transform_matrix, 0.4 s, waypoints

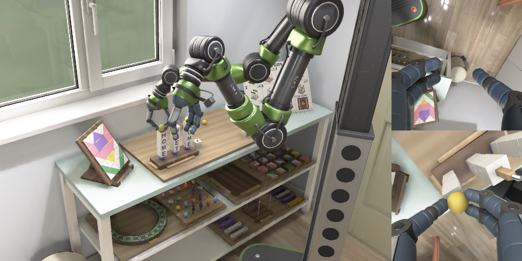R 628 -46 211, -11 -5 -99, -88 -45 13, 19, tips 0 -19 145, 12 18 146, -12 18 146. L 386 449 498, 6 4 -100, 39 92 6, 43, tips 0 30 146, 12 -30 146, -12 -29 146. Base. Camera 104 1421 1075, 21 -84 -49, -96 -26 3
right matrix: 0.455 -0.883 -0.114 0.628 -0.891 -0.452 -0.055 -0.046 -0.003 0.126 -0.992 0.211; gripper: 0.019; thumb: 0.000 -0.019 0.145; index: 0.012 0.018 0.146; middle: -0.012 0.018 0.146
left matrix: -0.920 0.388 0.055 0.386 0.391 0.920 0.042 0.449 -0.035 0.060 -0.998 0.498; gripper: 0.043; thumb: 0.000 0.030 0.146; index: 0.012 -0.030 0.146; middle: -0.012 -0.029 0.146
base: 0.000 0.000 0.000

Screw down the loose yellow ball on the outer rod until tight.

right matrix: 0.889 -0.454 -0.062 0.627 -0.458 -0.883 -0.106 -0.045 -0.006 0.123 -0.992 0.212; gripper: 0.028; thumb: 0.000 -0.023 0.145; index: 0.012 0.023 0.147; middle: -0.012 0.022 0.146
left matrix: -0.920 0.388 0.056 0.386 0.391 0.920 0.043 0.450 -0.035 0.062 -0.997 0.498; index: 0.012 -0.029 0.146; middle: -0.012 -0.028 0.146
